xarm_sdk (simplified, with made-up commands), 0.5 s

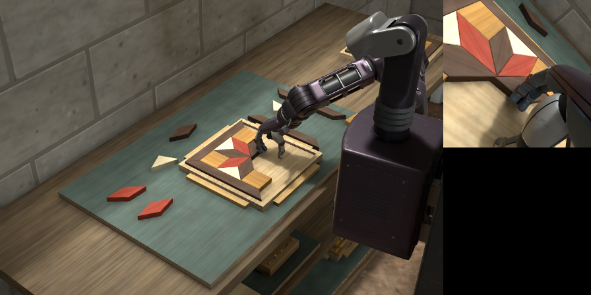R 418 -324 873, -8 1 -100, 98 -18 -8, 42, tips 12 11 105, 20 66 105, 5 64 104, -8 34 56, -18 32 50. Base. Camera -150 959 1924, 39 -70 -60, -88 -48 -1
arm.set_servo_cartesian([417.7, -323.7, 872.6, -175.3, 0.1, 79.7])
arm.set_gripper_position(440)
arm.move_thumb(12.4, 10.6, 104.6)
arm.move_index(19.9, 66.1, 104.9)
arm.move_middle(5.1, 63.7, 104.4)
arm.move_ring(-8.0, 33.7, 55.6)
arm.move_little(-17.7, 32.5, 49.8)
base.move(0.0, 0.0, 0.0)

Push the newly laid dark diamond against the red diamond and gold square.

arm.set_servo_cartesian([412.0, -323.6, 883.1, -175.0, 0.1, 79.7])
arm.set_gripper_position(505)
arm.move_thumb(12.2, 10.6, 104.5)
arm.move_index(20.0, 68.6, 105.5)
arm.move_middle(5.1, 73.3, 106.0)
arm.move_ring(-8.0, 33.8, 55.6)
arm.move_little(-17.6, 32.5, 49.9)
base.move(0.3, 0.0, 0.0)
